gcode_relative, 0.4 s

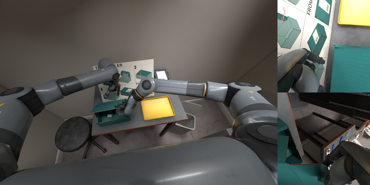R 374 68 1090, 34 84 -42, -88 13 -45, 0, tips 16 40 123, 24 51 125, 6 45 63, -14 43 57. L 518 113 999, -48 44 -76, -55 53 65, 71, tips 17 13 122, 29 -104 124, 6 -44 75, -13 -40 67. Base. Head -9 57. Camera 119 -11 1615, 53 -8 -84, -15 -99 0

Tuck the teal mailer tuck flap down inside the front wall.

T2 G91 G1 X-13.4 Y-3.0 Z-29.5 A3.2 B2.1 C0.5 S70.7
